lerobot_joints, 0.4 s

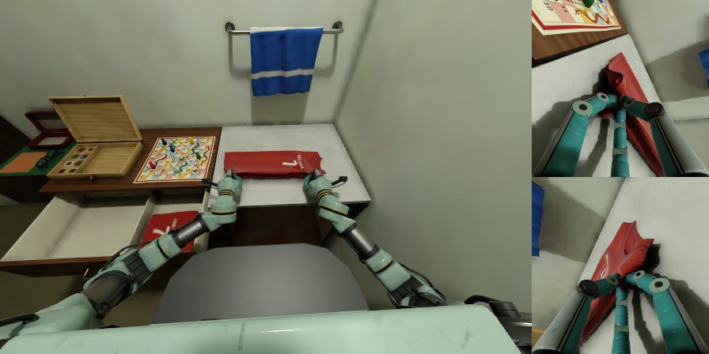R joints 10 27 -29 107 -4 -52 -117, 588 -231 220, 94 1 -34, -34 0 -94, 3, tips 0 -4 146, 9 8 146, -9 8 145. L joints 28 24 -59 101 -8 -73 -87, 605 116 220, 94 0 -34, 34 0 94, 4, tips 0 6 147, 9 -6 146, -10 -7 147. Torso joints 356. Base. Head -3 50. Camera 102 -5 804, 64 -3 -77, -5 -100 0
{"right_j1.pos": 9.8, "right_j2.pos": 27.5, "right_j3.pos": -28.6, "right_j4.pos": 106.5, "right_j5.pos": -4.1, "right_j6.pos": -51.6, "right_j7.pos": -116.7, "right_grip.pos": 2, "right_thumb_x.pos": 0.0, "right_thumb_y.pos": -3.6, "right_thumb_z.pos": 146.5, "right_index_x.pos": 9.4, "right_index_y.pos": 8.2, "right_index_z.pos": 146.2, "right_middle_x.pos": -9.0, "right_middle_y.pos": 8.2, "right_middle_z.pos": 145.4, "left_j1.pos": 28.4, "left_j2.pos": 24.2, "left_j3.pos": -59.1, "left_j4.pos": 100.6, "left_j5.pos": -7.8, "left_j6.pos": -73.1, "left_j7.pos": -86.7, "left_grip.pos": 3, "left_thumb_x.pos": 0.0, "left_thumb_y.pos": 5.9, "left_thumb_z.pos": 147.4, "left_index_x.pos": 9.4, "left_index_y.pos": -6.3, "left_index_z.pos": 146.2, "left_middle_x.pos": -10.4, "left_middle_y.pos": -6.7, "left_middle_z.pos": 146.8, "t1.pos": 355.9, "forward.pos": 0.0, "left.pos": 0.0, "turn_left.pos": 0.0, "pan.pos": -3.0, "tilt.pos": 50.1}

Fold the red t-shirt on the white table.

{"right_j1.pos": 8.7, "right_j2.pos": 27.6, "right_j3.pos": -28.3, "right_j4.pos": 107.0, "right_j5.pos": -5.1, "right_j6.pos": -51.1, "right_j7.pos": -116.3, "right_grip.pos": 32, "right_thumb_x.pos": 0.0, "right_thumb_y.pos": 30.2, "right_thumb_z.pos": 119.2, "right_index_x.pos": -27.6, "right_index_y.pos": -16.1, "right_index_z.pos": 108.1, "right_middle_x.pos": 26.0, "right_middle_y.pos": -14.6, "right_middle_z.pos": 110.2, "left_j1.pos": 27.4, "left_j2.pos": 24.4, "left_j3.pos": -59.2, "left_j4.pos": 101.3, "left_j5.pos": -8.7, "left_j6.pos": -73.5, "left_j7.pos": -86.2, "left_grip.pos": 34, "left_thumb_x.pos": 0.0, "left_thumb_y.pos": -29.4, "left_thumb_z.pos": 119.5, "left_index_x.pos": -29.3, "left_index_y.pos": 17.2, "left_index_z.pos": 108.4, "left_middle_x.pos": 28.8, "left_middle_y.pos": 17.0, "left_middle_z.pos": 107.6, "t1.pos": 355.9, "forward.pos": 0.0, "left.pos": 0.0, "turn_left.pos": 0.0, "pan.pos": -2.9, "tilt.pos": 50.1}
